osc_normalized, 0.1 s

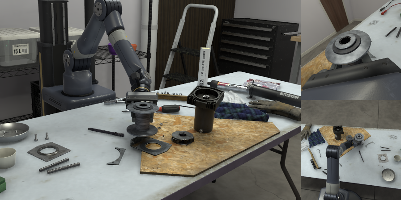R 705 -136 843, 73 -58 -35, -62 -78 0, 49. Camera 1505 -863 1266, -69 65 -31, 68 73 4

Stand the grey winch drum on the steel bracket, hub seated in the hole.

[0.072, 0.015, -0.017, -0.002, 0.001, 0.012, 0.29]
